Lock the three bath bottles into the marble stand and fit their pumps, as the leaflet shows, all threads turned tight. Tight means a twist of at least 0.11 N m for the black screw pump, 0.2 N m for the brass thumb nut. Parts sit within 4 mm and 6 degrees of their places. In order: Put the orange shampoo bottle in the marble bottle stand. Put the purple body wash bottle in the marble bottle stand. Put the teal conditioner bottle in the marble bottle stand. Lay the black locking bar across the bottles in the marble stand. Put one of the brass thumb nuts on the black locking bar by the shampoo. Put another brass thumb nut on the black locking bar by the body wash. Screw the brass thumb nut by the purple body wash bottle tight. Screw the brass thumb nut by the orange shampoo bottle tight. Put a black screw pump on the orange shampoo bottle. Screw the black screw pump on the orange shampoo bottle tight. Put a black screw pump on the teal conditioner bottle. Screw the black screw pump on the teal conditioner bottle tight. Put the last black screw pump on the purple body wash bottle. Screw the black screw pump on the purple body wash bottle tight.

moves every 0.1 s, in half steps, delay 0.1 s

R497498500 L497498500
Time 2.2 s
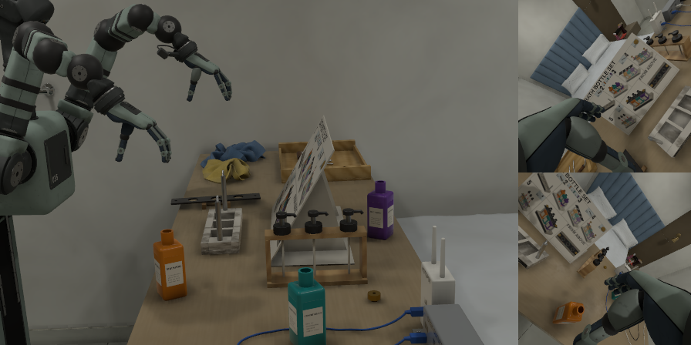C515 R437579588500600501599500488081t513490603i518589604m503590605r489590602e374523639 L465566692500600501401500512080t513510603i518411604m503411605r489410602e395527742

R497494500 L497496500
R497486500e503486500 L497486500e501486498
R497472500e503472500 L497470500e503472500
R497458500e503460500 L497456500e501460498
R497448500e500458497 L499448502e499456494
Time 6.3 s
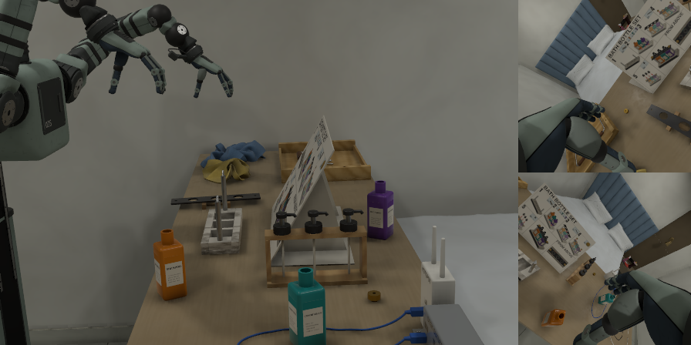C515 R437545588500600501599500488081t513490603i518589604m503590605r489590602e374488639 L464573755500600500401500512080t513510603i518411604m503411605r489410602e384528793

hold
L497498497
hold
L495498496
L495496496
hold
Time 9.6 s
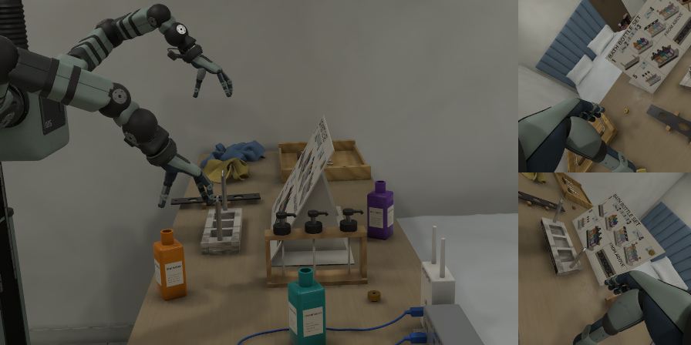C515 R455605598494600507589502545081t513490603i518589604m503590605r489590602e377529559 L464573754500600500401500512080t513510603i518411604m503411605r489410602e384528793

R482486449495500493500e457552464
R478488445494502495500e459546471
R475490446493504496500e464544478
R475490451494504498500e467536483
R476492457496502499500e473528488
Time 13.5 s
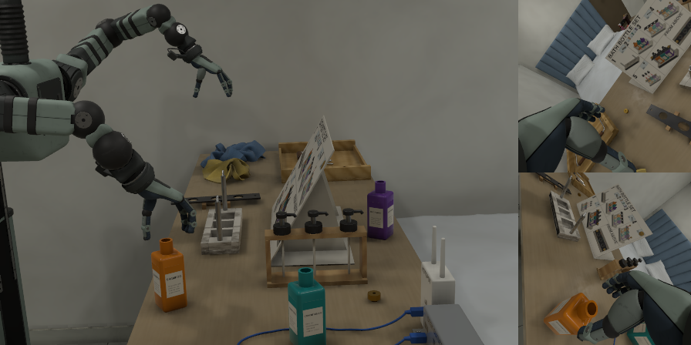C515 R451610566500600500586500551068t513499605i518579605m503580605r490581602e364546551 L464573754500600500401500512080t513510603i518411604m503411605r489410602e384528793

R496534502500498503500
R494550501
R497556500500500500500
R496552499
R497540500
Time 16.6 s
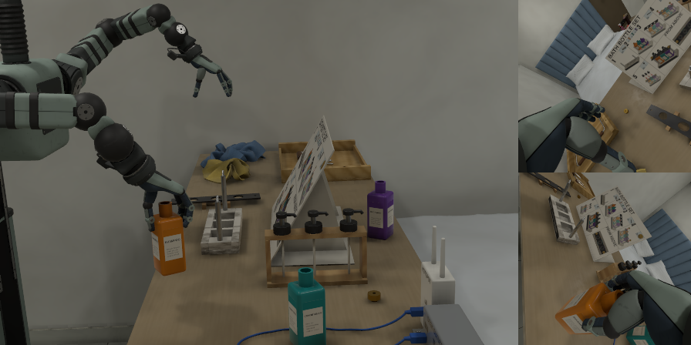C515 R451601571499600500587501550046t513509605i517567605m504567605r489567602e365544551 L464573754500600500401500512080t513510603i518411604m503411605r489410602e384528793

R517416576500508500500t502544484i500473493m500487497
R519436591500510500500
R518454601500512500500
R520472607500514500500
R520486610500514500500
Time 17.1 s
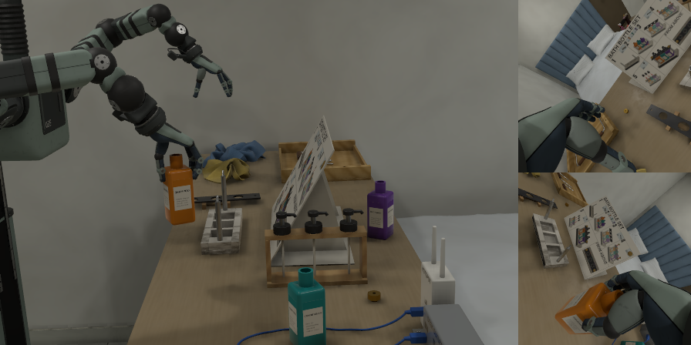C515 R456587595499600499591501541046t513509605i518567605m503567605r489567602e373534556 L464573754500600500401500512080t513510603i518411604m503411605r489410602e384528793

R520494610500512500500
R521496613501512498500t502543485i499474493r501494499
R520498610501514498500e572474557
R520498610502514501500
R519498609502514501500
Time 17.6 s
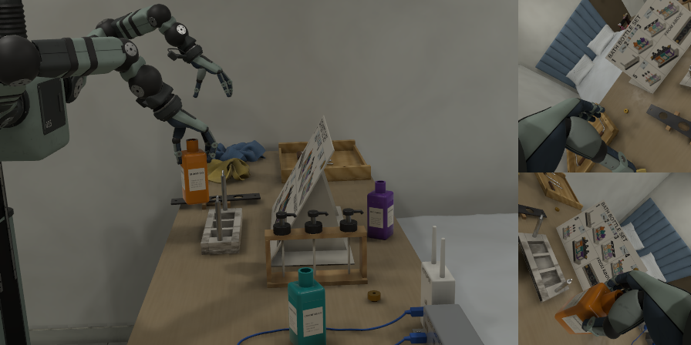C515 R461587624498600500596502529046t513509605i519567605m504567605r490567602e391526570 L464573754500600500401500512080t513510603i518411604m503411605r489410602e384528793

R519496609500514500500
R519498609501514498500
R520498610501514498500e563486599
R519500609500512500500e557494604
R517504608500512500500e550498612
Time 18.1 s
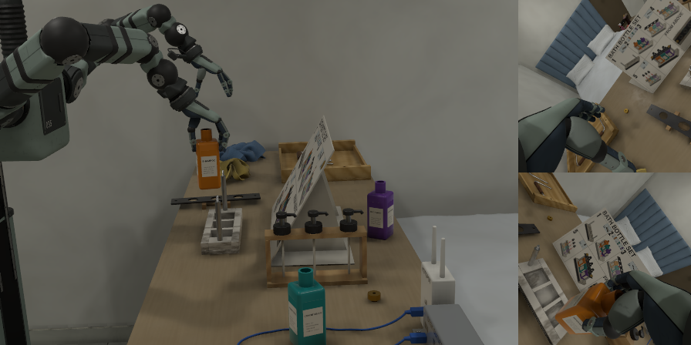C515 R467588653498600500598502517046t513509605i519567605m504567605r490567602e407520595 L464573754500600500401500512080t513510603i518411604m503411605r489410602e384528793

R518514603500514500500e543508611
R516530596500514500500
R512554583501510498500t503543485i498474493
R511576566501508498500
R507586539
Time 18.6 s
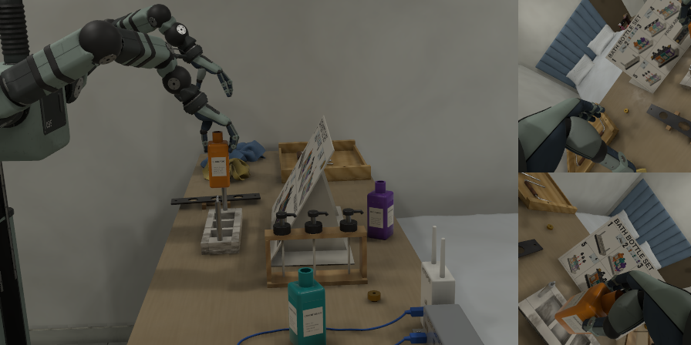C515 R471599677498600501600502507046t513509605i517567605m503567605r490567602e416526621 L464573754500600500401500511080t513510603i518411604m503411605r489410602e384528793

R501586521498502499500
R498570506498502499500
R497544500
R497520497
hold
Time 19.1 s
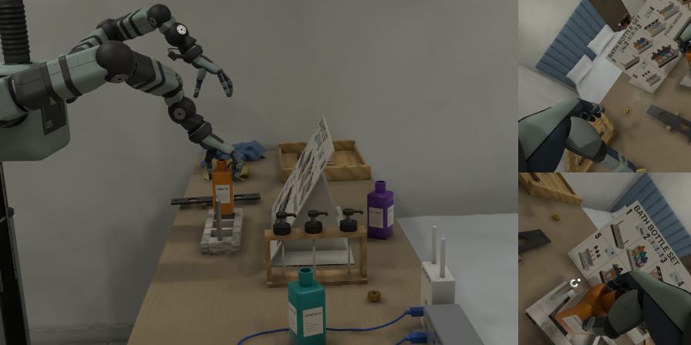C515 R472616680498600500600502505046t513509605i517567605m503567605r490567602e419535626 L464573754500600500401500512080t513510603i518411604m503411605r489410602e384528793

hold
hold
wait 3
R497496495
hold
hold
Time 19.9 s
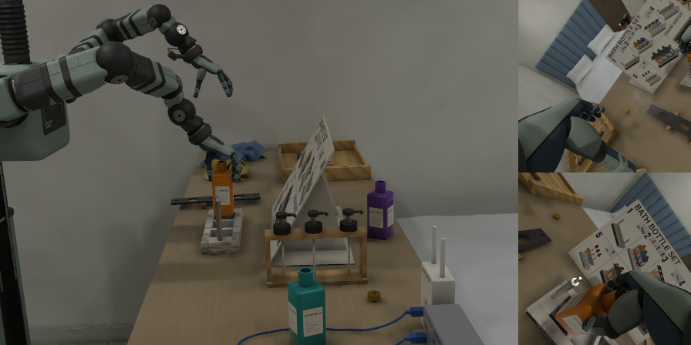C515 R472616680498600500600502505046t513509605i517567605m503567605r490567602e419535626 L464573754500600500401500512080t513510603i518411604m503411605r489410602e384528793

hold
R496492502501502498500
R496490505501504498500
R496494505501504498500
R497502503
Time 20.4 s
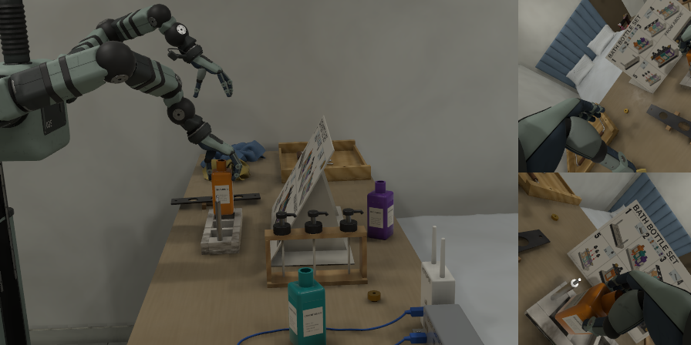C515 R472615680499600501600501503046t513509605i517567605m503567605r490567602e419535627 L464573754500600500401500512080t513510603i518411604m503411605r489410602e384528793

R497508500
R497510497
R497512497
R496514499
R496514499
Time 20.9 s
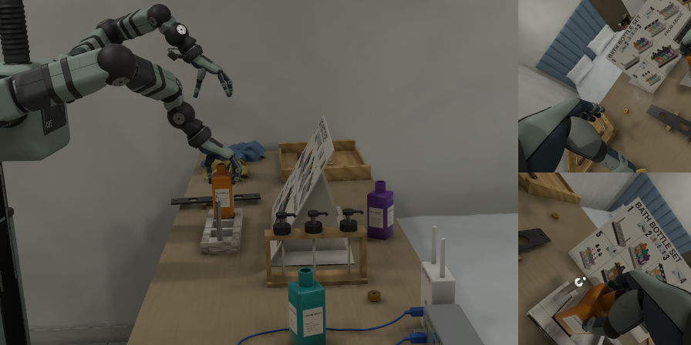C515 R472618681499600501600501503046t513509605i517567605m503567605r490567602e420537627 L464573754500600500401500512080t513510603i518411604m503411605r489410602e384528793

R497514497
R497516497
R497514497
hold
R498500499
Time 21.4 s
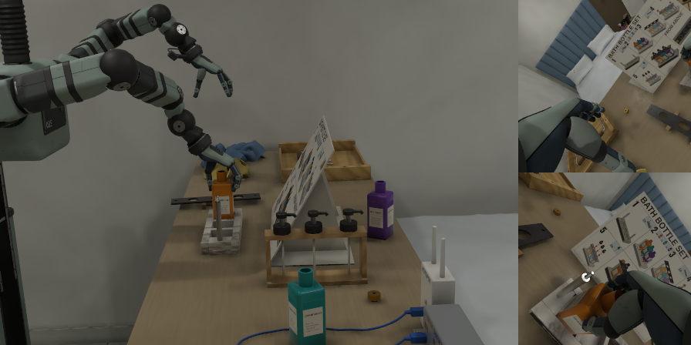C515 R472622681499600501600501503046t513509605i517567605m503567605r490567602e420540628 L464573754500600500401500512080t513510603i518411604m503411605r489410602e384528793

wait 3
R497500497t502534491i500479496m501490498r500495499
Rt500512499i500493499m500497499r500498500
Rt500499500i500501500m500501500r500501500
hold
Ri500501500m500501500r500501500
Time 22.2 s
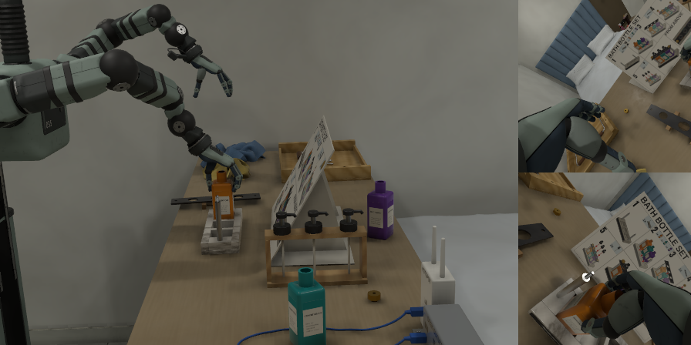C515 R472623681499600501600501503050t513506605i517569605m503568605r490568602e420540628 L464573754500600500401500512080t513510603i518411604m503411605r489410602e384528793

Rt500501500i500501500m500501500r500501500
Rt500498500i500503500m500503500r500503500
Rt500495499i500507500m500506500r500507500
Rm500506500
Rt500499500i500503500m500503500r500503500
Rt500503501i500499500
Ri500498500m500498500r500498500
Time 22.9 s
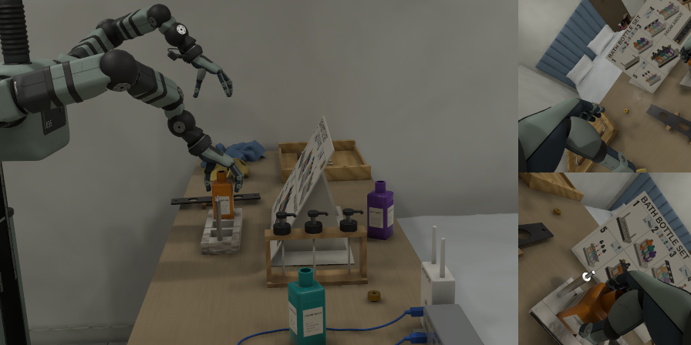C515 R472623681499600501600501503061t513502604i517575605m503575605r490575602e420540628 L464573754500600500401500512080t513510603i518411604m503411605r489410602e384528793

Rt500503500i500498500
R498496499t500497500i501503500m500503500r500503500 L500498497500498500500t500499501i500502501m500502500r500502500
R498482499t500494500i501506500m500506500r500507500e500498497 L508496496500490500500t500496501i500505501m500505500r500505500
R498462499 L522496495500476500500r500505500
R497436497i500503500 L540494492500460500500t500494501i500505500m500505500r500505500
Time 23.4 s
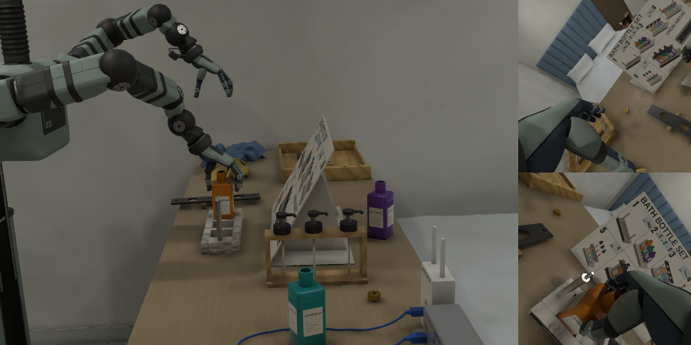C515 R472620681499600501600501503065t513501605i518578605m503578605r490578603e420538627 L466572754500600500400500506080t513508604i518415605m503414605r490413602e386525790

R495418493 L555492491500448500500t500494500i500505500m500505500r500505500
R484420469501496498500 L563492490500440500500t500498500i500501500m500501500
R470442442500492500500 L566494489500436500500t500487501i500507501m500504500r500503500
R458474419500490500500e483476408 L567492488503436500500t500499500i500501500m500501500r500501500e576452383
R453500409500488500500e480494398 L567492488503436500500t500492500i500504500m500503500e571458367
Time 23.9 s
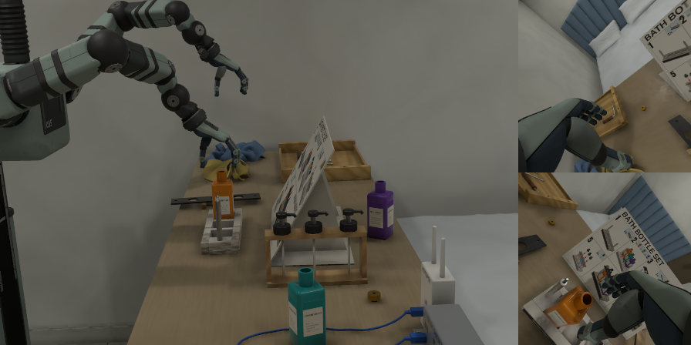C515 R468604673499600501600501507068t513499605i518580605m503579605r490580602e416527613 L481571752499600499410499457065t513498605i518422606m503419605r490419602e403511768

R450512404500486500500e476502394 L564490491501438498500t500504499i500498499m500501500e568478361
R450512404497486500500e467506395 L559490494501444498500e565504367
R448514405497486500500 L545492496501456498500e554520391
R450514407500486500500 L528494497501470498500i500499500e538522420
R448512405500486500500 L511496499501484498500e520516454
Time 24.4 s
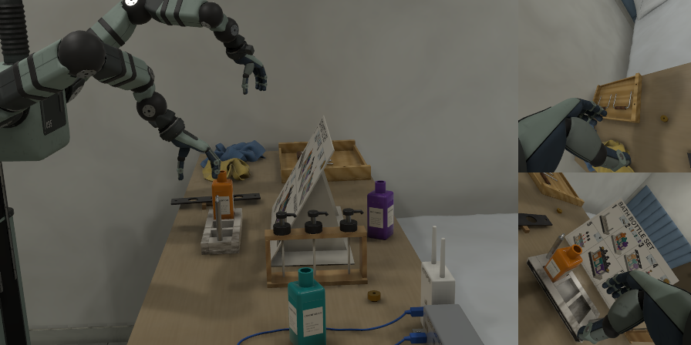C515 R456607648500600500598500519068t513499605i518580605m503579605r490580602e406528585 L497570750499600500440499420067t513500604i518421605m503420605r490420602e418510739

R449512408500488500500
R450512412499488502500
R458512422499488502500
R468510438498492499500 L499500502
R478506461500494500500
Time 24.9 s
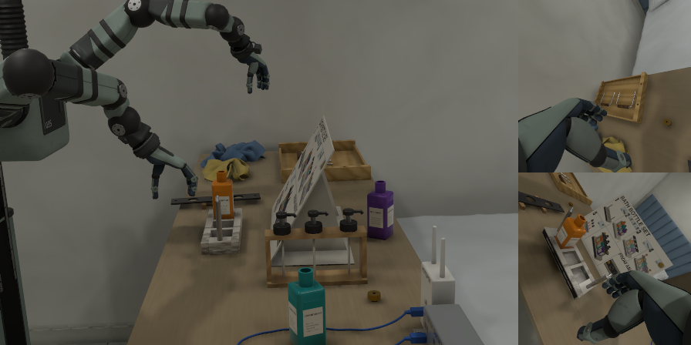C515 R444610625500600500595500530068t513499605i518580605m503579605r490580602e386535562 L498569750500600500444500417067t513500604i518420605m503420605r490420602e419511737

R488502483
hold
hold
R499498502
hold
